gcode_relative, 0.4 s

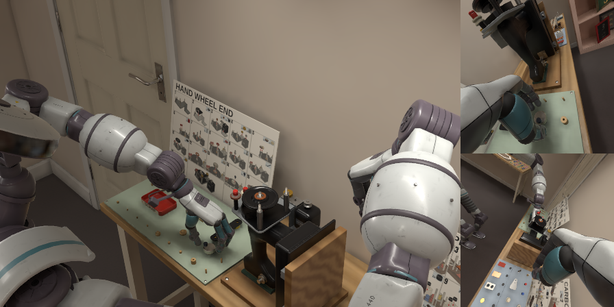R 675 -411 1179, -2 -17 -99, 11 98 -17, 0, tips 21 49 153, 25 66 155, 9 55 85. L 636 93 807, 0 -1 -100, -50 86 -1, 46, tips 21 -25 153, 33 -92 154, 9 -91 154. Base. Camera -111 -908 1948, 53 63 -56, 75 -67 -4

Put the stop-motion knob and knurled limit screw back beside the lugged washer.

T2 G91 G1 X-0.2 Y0.0 Z-10.4 A0.0 B0.0 C0.0 S45.8
